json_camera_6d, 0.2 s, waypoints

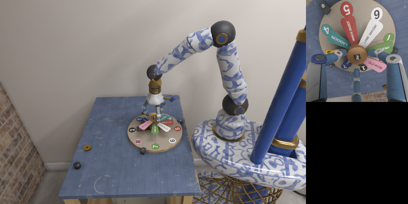R 13 70 1051, 2 82 58, -70 42 -58, 61, tips 0 -37 146, 32 20 146, -36 20 146. Base. Camera 784, -2 -82 -58
{"arm": {"position": [0.013, 0.070, 1.051], "rotation": [0.716, 0.389, -0.580, -0.698, 0.424, -0.577], "gripper": 0.061, "thumb": [0.000, -0.037, 0.146], "index": [0.032, 0.020, 0.146], "middle": [-0.036, 0.020, 0.146]}, "base": [0.000, 0.000, 0.000]}

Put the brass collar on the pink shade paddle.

{"arm": {"position": [0.013, 0.065, 1.048], "rotation": [0.705, 0.395, -0.589, -0.709, 0.418, -0.568], "gripper": 0.073, "thumb": [0.000, -0.044, 0.146], "index": [0.038, 0.022, 0.146], "middle": [-0.039, 0.022, 0.146]}, "base": [0.000, 0.000, 0.001]}
